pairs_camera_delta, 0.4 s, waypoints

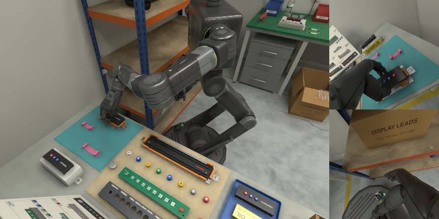R 122 -81 1547, -28 96 -6, -50 -10 86, 96, tips 15 -12 123, 21 106 124, 4 106 125, -13 107 122, -28 104 102. L -255 29 940, 0 73 68, 55 -57 61, 37, tips 14 -19 124, 24 -72 125, 6 -72 125, -10 -43 56, -22 -41 51. Base. Camera 1502, -1 -73 -68

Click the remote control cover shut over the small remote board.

R: position x=+0 y=+0 z=+0 rotation rx=+0.0 ry=+0.0 rz=+0.0 thumb thumb_x=+0 thumb_y=+0 thumb_z=+0 | L: position x=+0 y=+2 z=+3 rotation rx=+0.0 ry=+0.1 rz=+0.0 grip=-15 thumb thumb_x=+6 thumb_y=-48 thumb_z=-21 index index_x=-3 index_y=+25 index_z=-8 middle middle_x=-1 middle_y=+24 middle_z=-10 ring ring_x=+0 ring_y=+0 ring_z=+0 little little_x=+1 little_y=+0 little_z=+1 | base forward=+0 left=+0 turn_left=+0.0
